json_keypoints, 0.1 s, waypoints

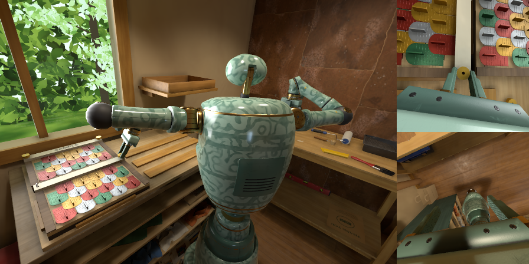R 337 -432 240, 1 1 -100, -86 -50 -1, 110. L 222 551 83, -21 46 -86, 90 43 0, 28. Base. Camera -611 336 567, 90 -19 -40, -18 -98 6
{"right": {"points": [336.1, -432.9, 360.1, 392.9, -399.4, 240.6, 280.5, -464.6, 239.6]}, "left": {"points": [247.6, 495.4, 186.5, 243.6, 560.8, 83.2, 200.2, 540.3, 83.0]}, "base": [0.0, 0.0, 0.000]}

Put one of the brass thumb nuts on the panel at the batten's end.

{"right": {"points": [336.6, -432.5, 360.8, 393.4, -399.1, 241.3, 281.0, -464.3, 240.4]}, "left": {"points": [244.4, 497.7, 184.4, 227.7, 556.8, 80.9, 209.6, 548.2, 80.8]}, "base": [0.1, 0.0, 0.000]}
